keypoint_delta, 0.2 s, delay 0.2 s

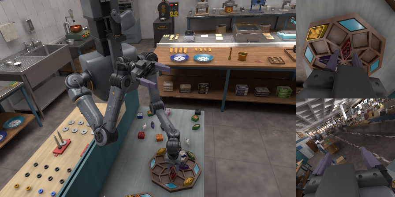R 23 367 706, 79 8 -60, -60 26 -76, 94. L 73 1068 786, 0 100 0, -98 0 21, 45. Base. Camera 1143, -5 55 83, 100 8 0

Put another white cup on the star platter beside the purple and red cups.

R500500500 L536499571495499496506499504 B500500500
